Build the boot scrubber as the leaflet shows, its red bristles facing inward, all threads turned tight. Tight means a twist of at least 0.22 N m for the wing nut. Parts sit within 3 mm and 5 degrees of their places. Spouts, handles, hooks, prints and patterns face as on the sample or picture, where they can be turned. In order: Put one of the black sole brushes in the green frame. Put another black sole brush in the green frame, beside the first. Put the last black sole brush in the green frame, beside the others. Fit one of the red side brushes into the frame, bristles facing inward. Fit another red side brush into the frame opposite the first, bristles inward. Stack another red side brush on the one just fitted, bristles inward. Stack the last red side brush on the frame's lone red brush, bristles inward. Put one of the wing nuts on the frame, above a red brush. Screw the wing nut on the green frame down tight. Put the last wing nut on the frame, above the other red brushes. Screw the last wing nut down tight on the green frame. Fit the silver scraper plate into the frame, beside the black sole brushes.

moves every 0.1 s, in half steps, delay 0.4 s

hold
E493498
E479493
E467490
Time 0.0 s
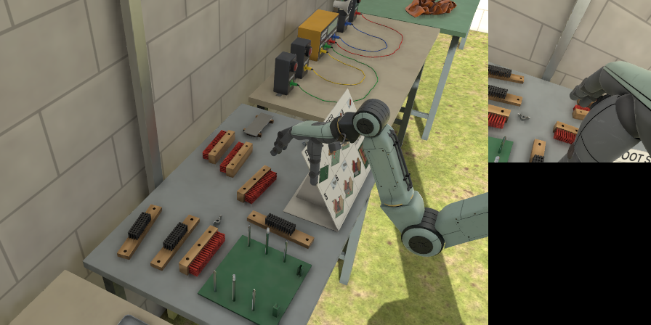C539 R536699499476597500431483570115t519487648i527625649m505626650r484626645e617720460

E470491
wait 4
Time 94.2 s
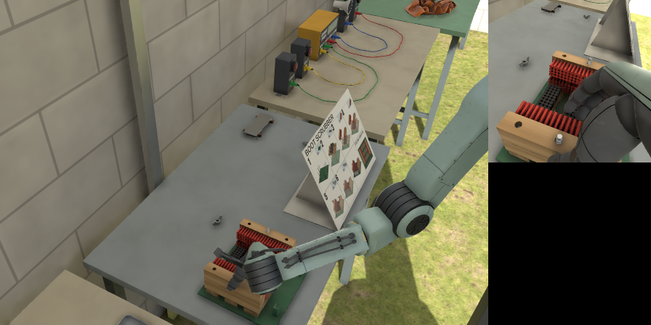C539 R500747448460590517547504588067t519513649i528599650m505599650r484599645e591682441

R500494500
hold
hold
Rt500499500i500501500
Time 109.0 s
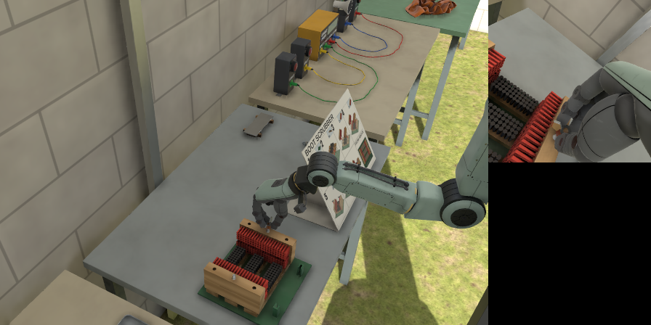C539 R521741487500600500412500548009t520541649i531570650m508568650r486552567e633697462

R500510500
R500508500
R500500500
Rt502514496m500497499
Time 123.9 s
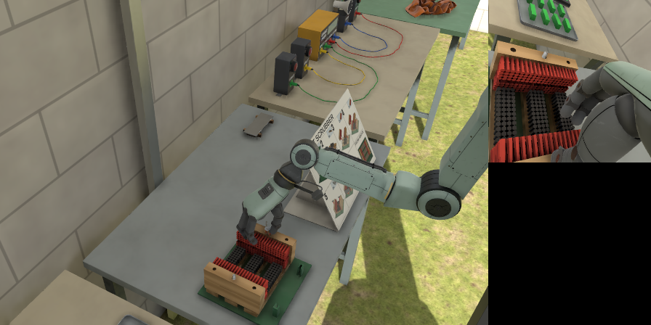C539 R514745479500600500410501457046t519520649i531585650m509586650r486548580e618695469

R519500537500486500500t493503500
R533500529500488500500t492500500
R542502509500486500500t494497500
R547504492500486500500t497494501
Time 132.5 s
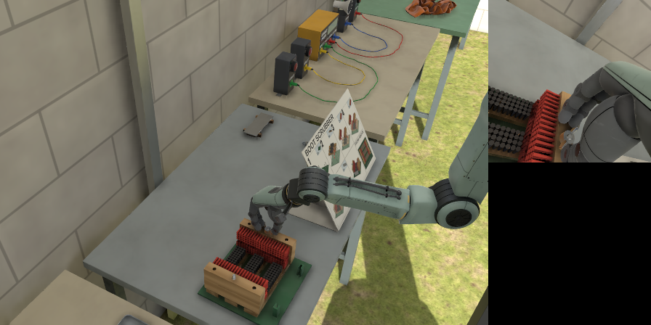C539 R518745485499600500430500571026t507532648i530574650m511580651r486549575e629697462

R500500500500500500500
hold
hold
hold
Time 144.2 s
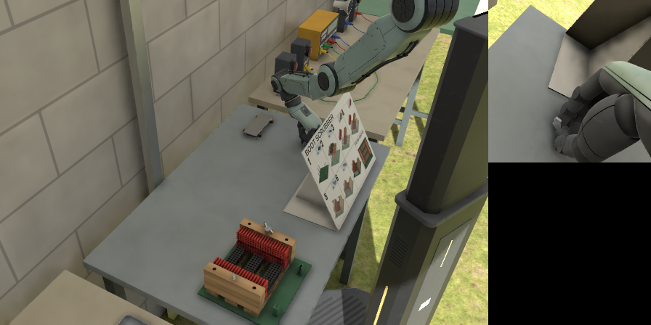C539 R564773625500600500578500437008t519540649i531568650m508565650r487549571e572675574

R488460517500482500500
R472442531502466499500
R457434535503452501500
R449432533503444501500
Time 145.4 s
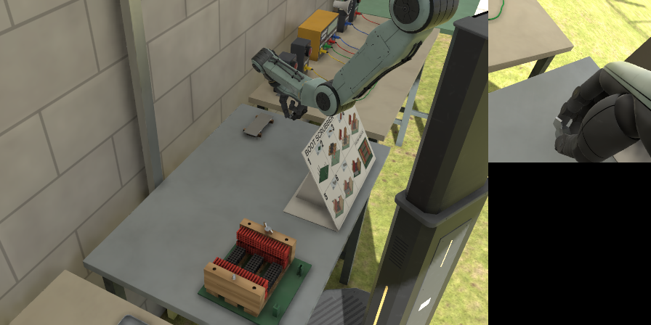C539 R544744634495600505600505508008t519540649i531568650m508565650r486551567e570685555

R449458442502440508500
R450458435502438508500
R453460427500438509500
R455464422499440507500
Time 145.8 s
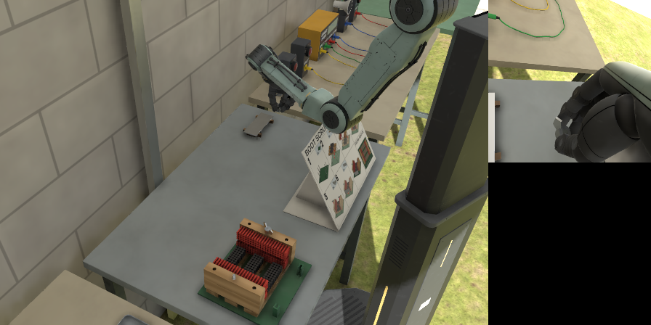C539 R532733626487599505585509552008t519540649i531568650m508565650r486551567e576691542

R456466415498440505500
R458468409496440506500
R462470403495440504500
R463470398497438504500
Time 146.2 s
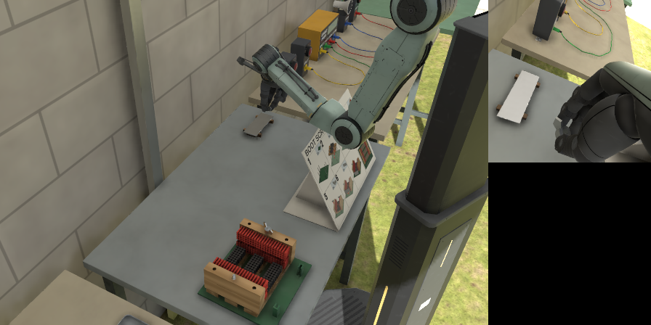C539 R521724610481598498551512585008t519540649i531568650m508565650r486551567e583695531

R465472393497438504500
R468476389496440502500
R472478387498440501500
R473480385498440501500
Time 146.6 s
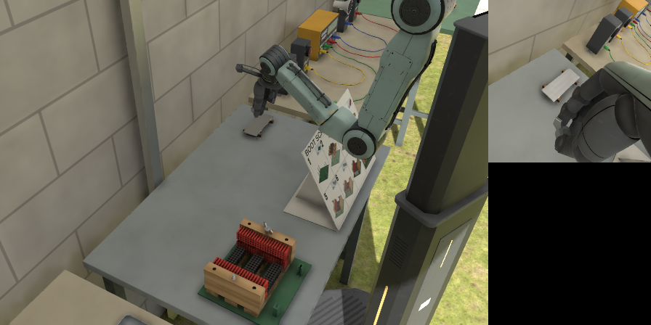C539 R512716589482598488507514599008t519540649i531568650m508565650r486551567e590696524

R476484383499442498500
R480486381499442498500
R484490380500442500500
R485494379502444499500
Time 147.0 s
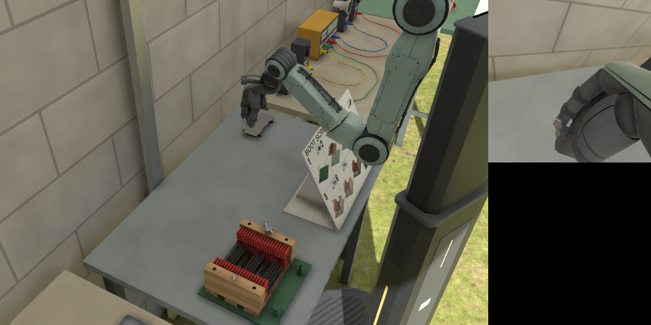C539 R505711564489598481462513592008t519540649i531568650m508565650r486551567e595697520

R487496378503444501500
R490500379503444501500
R492504378503446501500
R494508377503444501500
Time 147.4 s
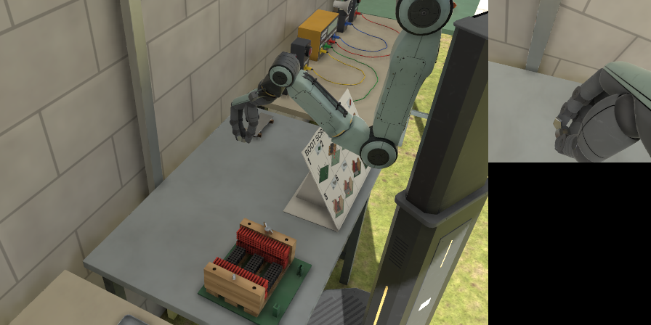C539 R502708538499598481427512567008t519540649i531568650m508565650r486551567e597697518

R496512378504444503500
R496518378504444505500
R498524377504444505500
R499530379503442505500
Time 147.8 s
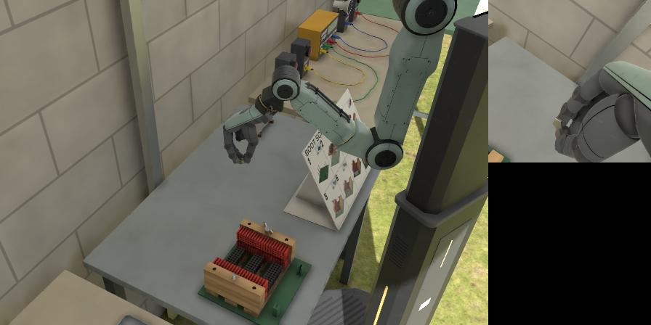C539 R500708511506599487405510531008t519540649i531568650m508565650r486551567e597697517

R496540383502442508500t501514496i498491497r500501500
R496550387502442508500
R497560393501442506500
R495568403500444504500
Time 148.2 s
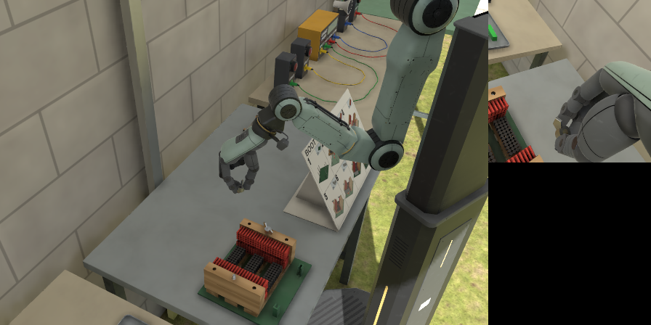C539 R500712485507600495401506489008t519540649i531568650m508565650r486551567e596697515

R491570420498450505500
R490570436497456504500
R490562454496466502500
R492550468496474502500
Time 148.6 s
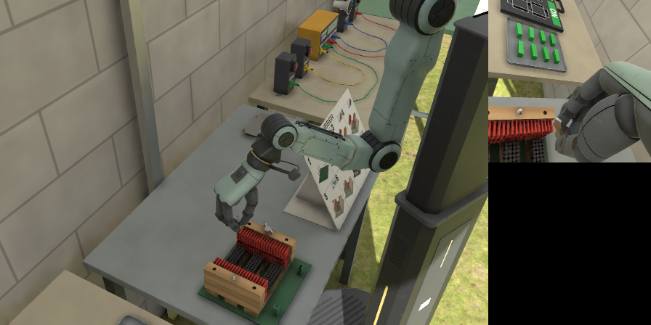C539 R499723461503600501415503447008t519540649i531568650m508565650r486552567e592697513

R494536483498484501500
R496522491498494501500
R498510496497498499500
R500504500
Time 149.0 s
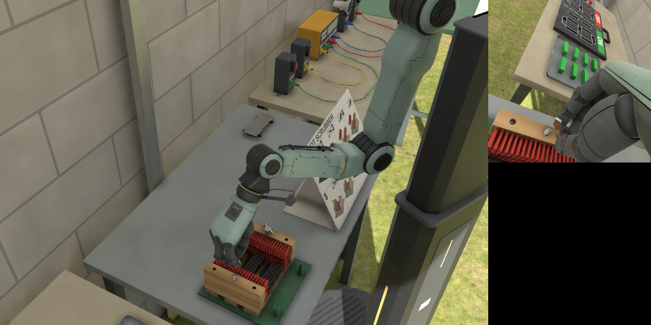C539 R497737448500600501436501423008t519540649i531568650m508565650r486552567e588696510

hold
hold
hold
hold
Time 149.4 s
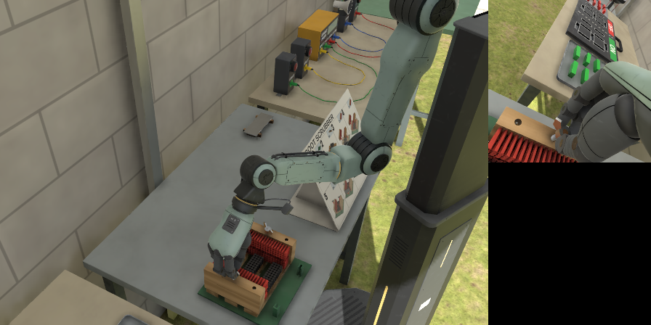C539 R496741446500600500440500420008t519540649i531568650m508565650r486552567e587696510

hold
R502500499
R502502499501500502500
R502506499
R502508499
R502510499
R500510500t503514496
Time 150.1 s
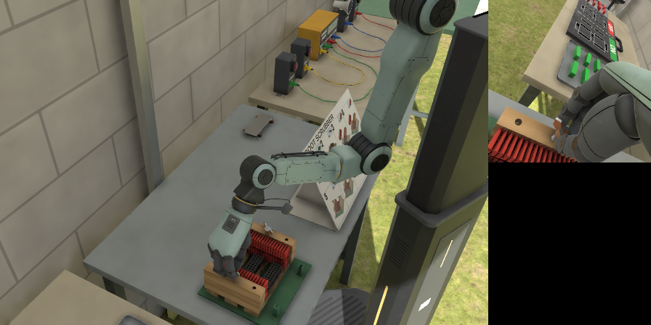C539 R496742446500600500440500420008t519540649i531568650m508565650r486552567e587696510

R500510500
R500508500
R500506500
R500506500
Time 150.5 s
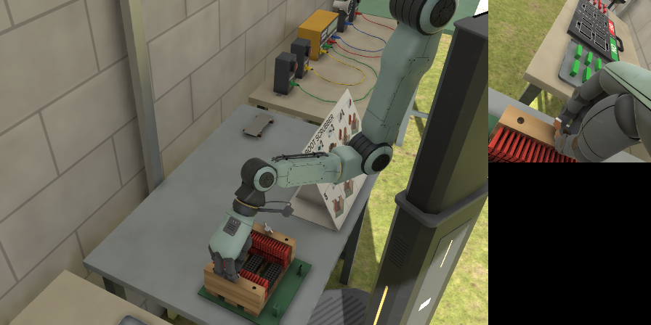C539 R496744446500600500440500420008t519540649i531568650m508565650r486552567e588696510

R501504502
hold
hold
R501502502500516500500
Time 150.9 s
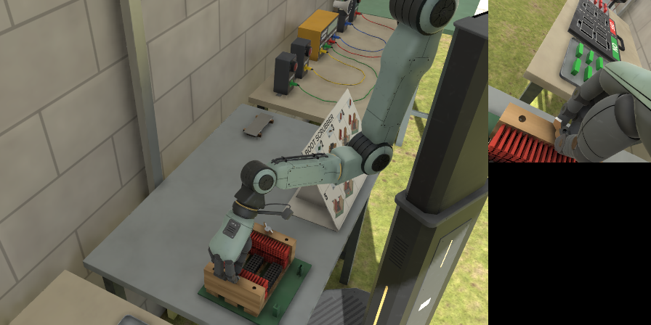C539 R496746446500600500440500420008t519539649i531568650m508565650r486552567e588696510

R501502502500532500500
R501502502500538500500
R503502501500540500500
R503502501500540500500
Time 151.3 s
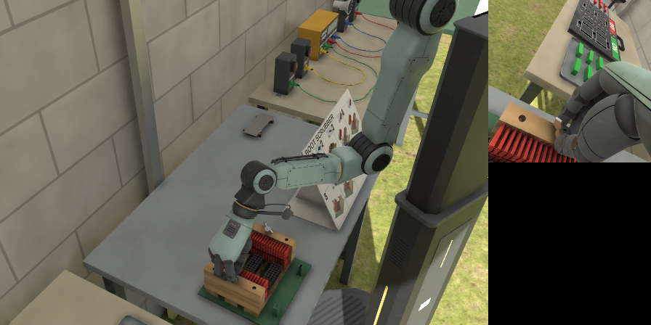C539 R496746446500600500436500423008t519539649i531568650m508565650r486552567e589696511

R501502502500538500500
R501502502500538500500
R503502501500536500500t502510497i498493497m500495498
R500502500502522499500t500503499i499498499m500498499
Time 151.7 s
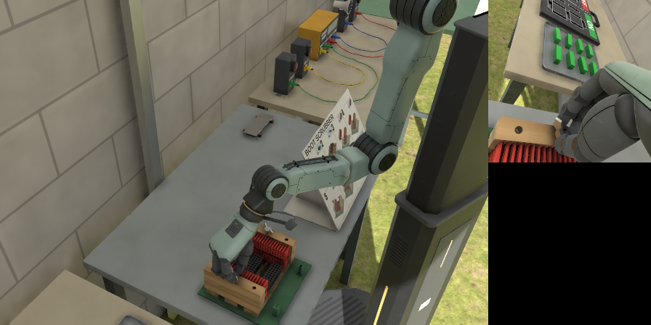C539 R496746446500600500416500445008t519540649i531568650m508565650r486552567e592697511

R500502500t500499500i500501500m500501500
hold
Ri500501500m500501500
Rt500499500i500501500m500501500
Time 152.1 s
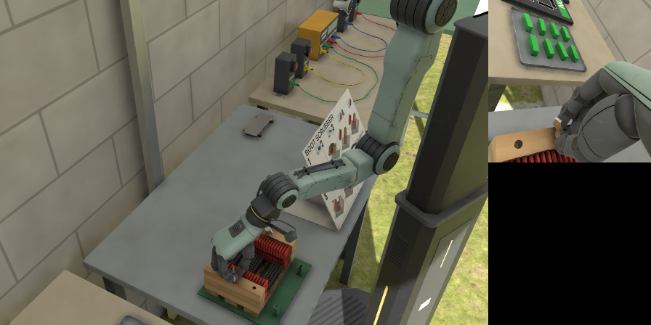C539 R496746446500600500406500467009t519539649i531568650m508565650r486552567e593697511

Rt500497500i500503500m500503500
Rt500493500i500508500m500509500r500499503
Ri500510499m500513499r500499506
Rt501498500i500506500m500508500r500499506
Rt501502500i500502500r500499507
Ri500499500r500499506
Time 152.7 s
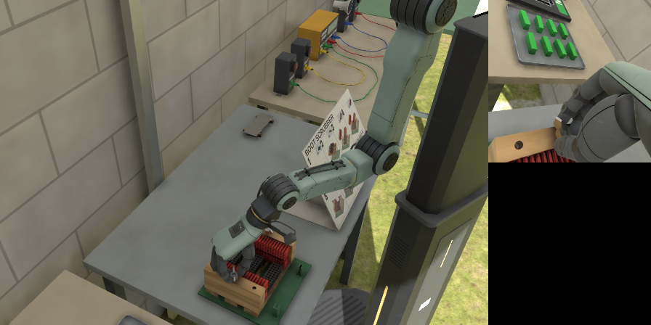C539 R496746446500600500406500467015t519536649i531571650m508569650r486552567e593697511

R502498495t500500499i500501500m500501500r500498505
R511492471500494500500t500495500i500505500m500505500
R513488448500488500500t500492500i500507500m500507500
R487490440500488500500t500494500r500500501
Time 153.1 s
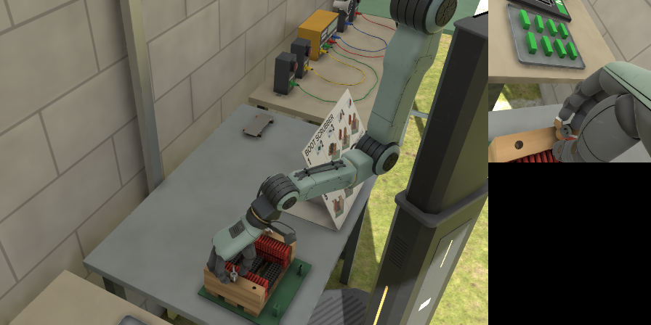C539 R496746446500600500406500467026t519533649i531579650m508578650r487550575e593697511

R456496448500488500500
R439500482500486500500
R438500522498486501500
R461500545498486501500
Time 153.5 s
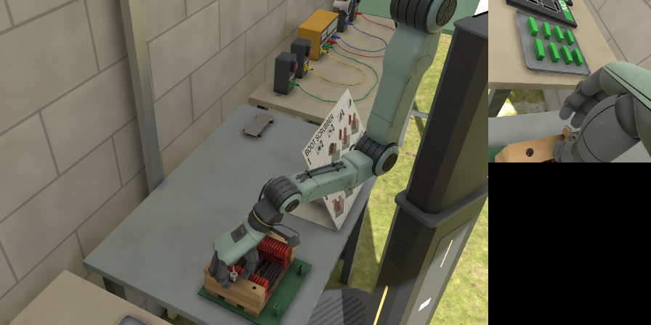C539 R498744438500600500408500462036t519529649i531584650m508584650r487548579e589696507

R488498550498488501500
R508498545500488500500
R519498535500486500500
R531502523500486500500
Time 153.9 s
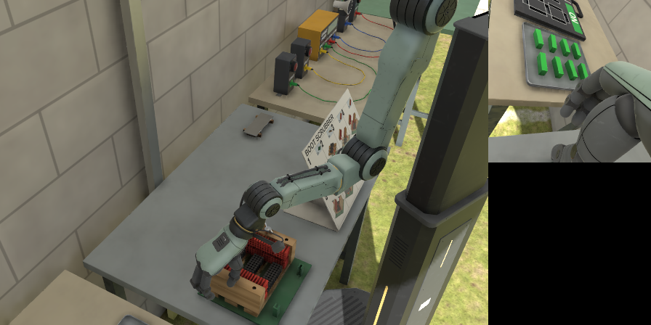C539 R485744437500600500412500452039t519527648i531585650m508585650r487549580e581695504

R538502511500488500500
R542502496502488499500
R541502479500486500500t501496501
R527502463500486500500t502496501
